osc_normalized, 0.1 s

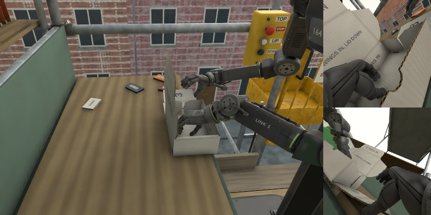R 389 -330 70, 71 45 -54, 45 29 84, 72, tips 14 -4 104, 18 81 105, 3 81 105, -11 81 102, -24 82 89. L 441 -111 38, 21 -11 -97, -87 44 -24, 26, tips 13 -20 104, 18 -59 105, 3 -59 105, -10 -59 102, -23 -61 91. Base. Camera 605 507 559, -10 -83 -56, -99 11 1

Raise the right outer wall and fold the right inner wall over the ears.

[0.010, 0.042, 0.089, -0.016, 0.006, 0.001, -0.75, 0.000, 0.000, 0.000, 0.000, 0.000, 0.000, 0.000, 0.000, 0.000, 0.000, 0.000, 0.000, 0.000, 0.000, 0.000, 0.000, 0.000, 0.000, 0.000, 0.000, 0.000, 0.14, 0.000, 0.000, 0.000, 0.000, 0.000, 0.000, 0.000, 0.000, 0.000, 0.000, 0.000, 0.000, 0.000, 0.000, 0.000, 0.000, 0.000, 0.000]
